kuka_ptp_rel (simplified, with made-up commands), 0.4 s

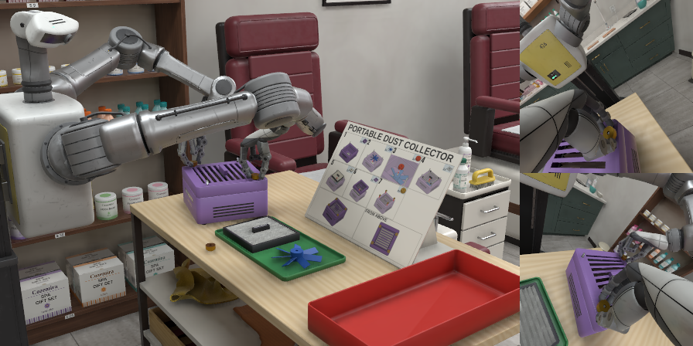R joints 97 43 -105 74 -27 63 89, 616 -30 134, 0 0 -100, -45 89 0, 20, tips 15 32 134, 26 67 136, 7 69 136, -11 44 71. L joints 104 53 -117 85 -36 88 40, 529 183 134, 0 0 -100, 99 14 0, 19, tips 16 -33 134, 26 -68 135, 6 -67 135, -11 -47 60. Torso joints 645. Base. Camera -277 -1427 669, 52 80 -31, 84 -55 -1

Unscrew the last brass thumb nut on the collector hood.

R: PTP_REL {A1 0.86, A2 -14.43, A3 -0.24, A4 -20.87, A5 -6.40, A6 32.33, A7 -37.07}
R: GRIP(2.4)
R: SET_thumb({thumb_x 0.9, thumb_y 11.5, thumb_z -3.1})
R: SET_index({index_x -1.2, index_y -6.3, index_z -2.0})
R: SET_middle({middle_x -0.2, middle_y -6.1, middle_z -2.2})
R: SET_ring({ring_x 0.0, ring_y 0.1, ring_z -4.8})
L: PTP_REL {A1 3.61, A2 -6.10, A3 2.62, A4 3.34, A5 -19.36, A6 9.04, A7 -29.86}
L: GRIP(23.9)
L: SET_thumb({thumb_x -0.2, thumb_y 4.5, thumb_z -0.2})
L: SET_index({index_x 0.1, index_y -3.9, index_z 0.3})
L: SET_middle({middle_x -0.1, middle_y -3.7, middle_z 0.4})
